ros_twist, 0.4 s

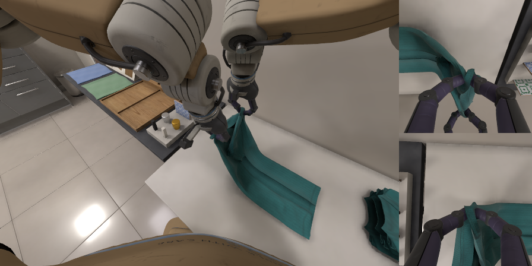R 488 -107 187, 29 -20 -94, -56 -83 0, 2, tips 0 1 145, 0 20 145. L 363 -22 187, 33 -23 -91, 57 82 0, 1, tips 0 9 145, 0 -8 145. Base. Head 5 49. Camera 105 6 496, 65 5 -76, 8 -100 0

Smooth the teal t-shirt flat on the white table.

right_twist: {linear: {x: 0.000, y: 0.001, z: 0.008}, angular: {x: 0.00, y: 0.00, z: 0.00}}
right_gripper: {position: 0.000}
right_thumb: {thumb_x: 0.000, thumb_y: 0.000, thumb_z: 0.000}
right_index: {index_x: 0.000, index_y: 0.000, index_z: 0.000}
left_twist: {linear: {x: -0.001, y: 0.001, z: 0.006}, angular: {x: 0.00, y: 0.00, z: 0.00}}
left_gripper: {position: 0.000}
left_thumb: {thumb_x: 0.000, thumb_y: 0.000, thumb_z: 0.000}
left_index: {index_x: 0.000, index_y: 0.000, index_z: 0.000}
cmd_vel: {linear: {x: 0.000, y: 0.000}, angular: {z: 0.000}}
head: {pan: 0.00, tilt: 0.00}
